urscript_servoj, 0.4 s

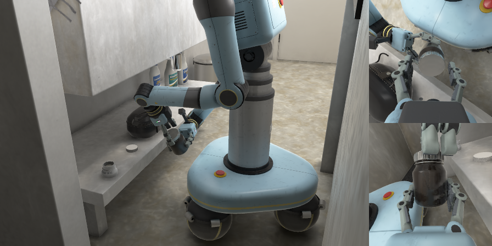R joints 16 -7 37 78 -81 52, 278 65 2, -7 99 -12, 97 4 -23, 68. L joints -1 -9 104 20 -99 -158, 292 88 61, -19 -47 -86, -42 83 -36, 80. Torso joints 151. Camera -270 1203 657, 38 -83 -40, -92 -40 -3
servoj([0.2873, -0.1288, 0.6443, 1.3639, -1.4123, 0.9026]) # right
rq_move(89) # right
servoj([-0.0177, -0.1529, 1.8176, 0.3422, -1.7353, -2.7562]) # left
rq_move(59) # left
set_torso([0.151])

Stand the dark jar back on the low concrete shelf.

servoj([0.2862, -0.1284, 0.6456, 1.3653, -1.4132, 0.9022]) # right
rq_move(120) # right
servoj([-0.0402, -0.0481, 1.7858, 0.5783, -1.6447, -2.3937]) # left
rq_move(20) # left
